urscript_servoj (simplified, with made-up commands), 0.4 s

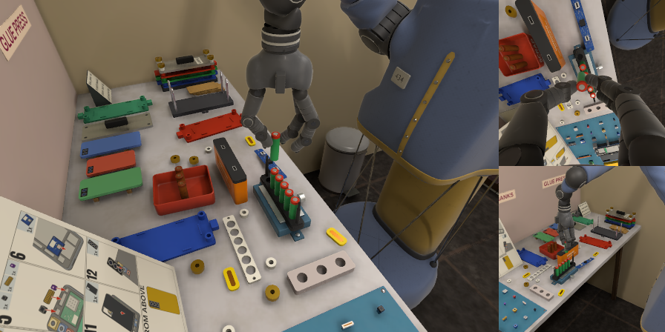R joints 136 11 -110 107 -65 40 31, 627 106 192, 0 1 -100, -92 40 0, 22, tips 0 -18 177, 15 14 179, -15 39 178. Torso joints 490. Camera 842 524 530, -26 -70 -66, -93 37 -2
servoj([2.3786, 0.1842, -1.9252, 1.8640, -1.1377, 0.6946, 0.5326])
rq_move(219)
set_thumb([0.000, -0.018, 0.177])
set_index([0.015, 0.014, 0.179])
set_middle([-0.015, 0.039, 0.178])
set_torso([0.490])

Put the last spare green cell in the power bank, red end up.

servoj([2.3289, 0.2286, -1.9536, 1.9487, -1.1114, 0.6113, 0.5581])
rq_move(244)
set_thumb([0.000, -0.011, 0.175])
set_index([0.015, 0.002, 0.173])
